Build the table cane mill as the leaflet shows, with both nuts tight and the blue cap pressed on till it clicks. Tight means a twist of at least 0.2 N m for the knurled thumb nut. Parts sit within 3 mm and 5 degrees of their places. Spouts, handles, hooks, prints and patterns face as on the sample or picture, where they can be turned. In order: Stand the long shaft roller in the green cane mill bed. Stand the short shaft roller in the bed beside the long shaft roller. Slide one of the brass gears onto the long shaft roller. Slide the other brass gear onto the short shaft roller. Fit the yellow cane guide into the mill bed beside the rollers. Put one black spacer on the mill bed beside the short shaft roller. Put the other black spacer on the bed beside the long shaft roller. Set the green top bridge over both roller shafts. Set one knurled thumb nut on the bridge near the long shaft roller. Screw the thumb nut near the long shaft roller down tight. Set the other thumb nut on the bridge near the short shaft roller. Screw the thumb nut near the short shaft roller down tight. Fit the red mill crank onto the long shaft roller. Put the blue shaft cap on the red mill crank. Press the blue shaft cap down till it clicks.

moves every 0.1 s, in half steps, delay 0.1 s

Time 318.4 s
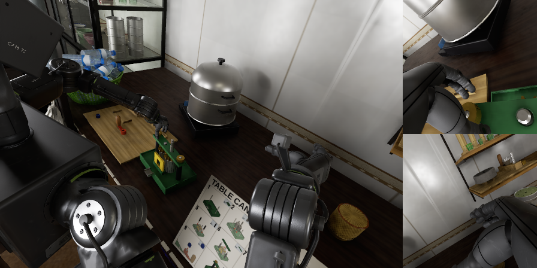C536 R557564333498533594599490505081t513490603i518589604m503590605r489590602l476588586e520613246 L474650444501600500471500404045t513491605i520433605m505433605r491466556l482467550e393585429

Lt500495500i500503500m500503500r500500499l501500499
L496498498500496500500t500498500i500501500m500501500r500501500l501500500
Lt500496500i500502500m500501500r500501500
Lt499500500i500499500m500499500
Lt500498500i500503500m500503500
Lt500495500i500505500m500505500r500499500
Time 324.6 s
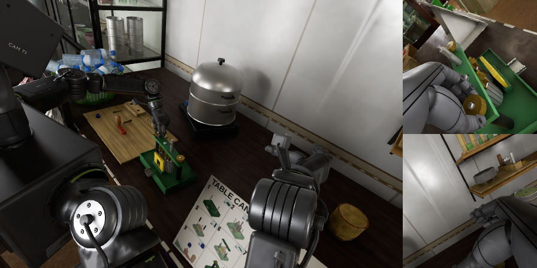C536 R557564333498533594599490505081t513490603i518589604m503590605r489590602l476588586e520613246 L472650444500600499438501578024t513480605i520443606m504444605r492465547l482465543e396594428

Li500499500m500499500
L496498498t500501500i500498500m500498500
Lt500501500i500498500m500498500
Lt500502500i500497500m500497500
Lt500507500i500492500m500491500r500501503l500500502
Lt500506500i500493500l500501503
Lt500504500i500496500m501495500r500502504l500502505
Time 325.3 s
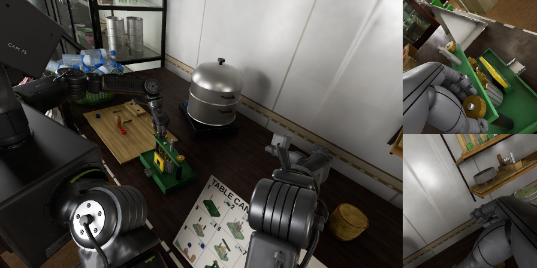C536 R557564333498533594599490505081t513490603i518589604m503590605r489590602l476588586e520613246 L472650444500600499438500578040t513487605i520435606m504435606r492466549l482466544e396594429

Lt500501500r500501505l500501502
Ll500500501
Lr500499503l501500503
Lt500499500r500500501l500500501
Lr500500501l500500501
Ll500500501
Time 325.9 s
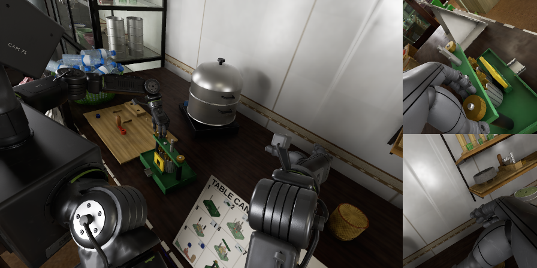C536 R557564333498533594599490505081t513490603i518589604m503590605r489590602l476588586e520613246 L472650444500600499438500578041t513487605i520434606m505433606r492467555l482467549e396594429

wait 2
L498500500500492500500l500500501
L498500500500484500500
L498498498500472500500
L496498498500464500500
L496498498500458500500
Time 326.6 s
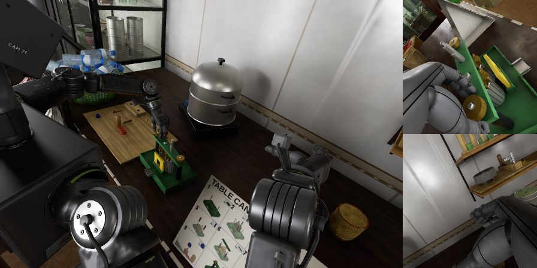C536 R557564333498533594599490505081t513490603i518589604m503590605r489590602l476588586e520613246 L472650444500600500429500571041t513487605i520434606m505433606r492467555l482467550e394594429

L496498500500454500500
L498498500500454498500
L498498500500454498500e468480504
L498498498500454498500
L496500498500454500500
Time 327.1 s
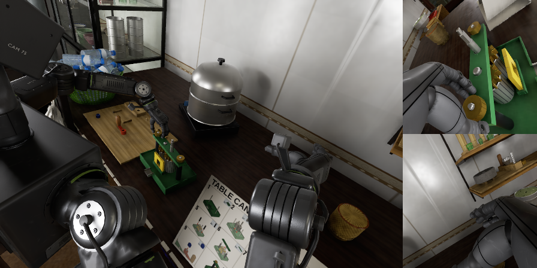C536 R557564333498533594599490505081t513490603i518589604m503590605r489590602l476588586e520613246 L472650444500600500408500539041t513487605i520434606m505433606r492467555l482467550e384590430

L498498498500454500500
L498498498500454500500
L498498498500454500500
L496498498500454500500
L496498500500454498500e500450496
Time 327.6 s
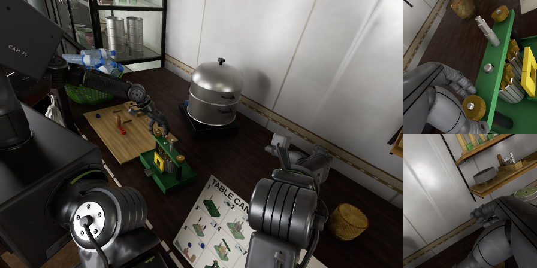C536 R557564333498533594599490505081t513490603i518589604m503590605r489590602l476588586e520613246 L472650444500600500400500504041t513487605i520434606m505433606r492467555l482467550e380583430

L498498500500454498500
L498498498500454500500e514456495
L498498498500454500500e508478497
L498498498500454500500
L498500498500454500500
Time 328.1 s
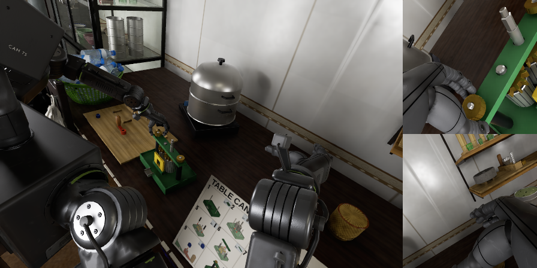C536 R557564333498533594599490505081t513490603i518589604m503590605r489590602l476588586e520613246 L472650444500600500405500469041t513487605i520434606m505433606r492467555l482467550e381575429

L498498500500452500500
L498498500500452500500
L498498500500452498500
L500498498500454498500
L498500498500454500500
